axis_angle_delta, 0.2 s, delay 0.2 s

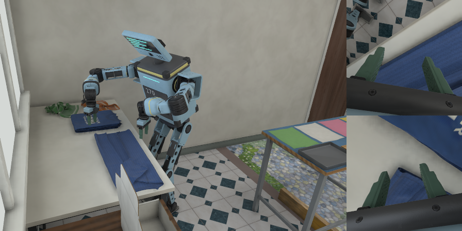R 496 -219 899, 0 0 -100, -92 -38 0, 51. L 323 140 889, 0 -1 -100, 92 39 -1, 64. Base. Camera 1383 1411 1769, -66 -63 -40, -71 71 6

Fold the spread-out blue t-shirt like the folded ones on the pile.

right position: -0.4 1.9 -1.0; rotation: 0.00 0.00 1.00 14.5
left position: -0.2 -7.5 -0.7; rotation: -0.02 0.01 1.00 15.4; gripper: 6.1
base: 0.0 0.0 0.0
